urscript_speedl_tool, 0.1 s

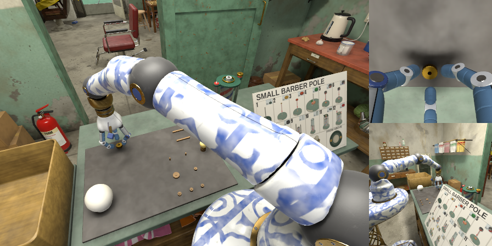R -279 548 510, 1 100 0, -99 1 16, 34, tips 0 -25 146, 22 13 146, -22 12 147. Base. Camera 589, -1 66 75, 100 1 0

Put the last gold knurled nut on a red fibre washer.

speedl(in_tool([-0.004, 0.002, 0.021, 0.00, 0.00, 0.00]), a=5)
rq_move(193)
set_thumb([0.000, 0.000, 0.000])
set_index([0.000, 0.000, 0.000])
set_middle([0.000, 0.000, 0.000])
set_base([0.000, 0.000, 0.00])
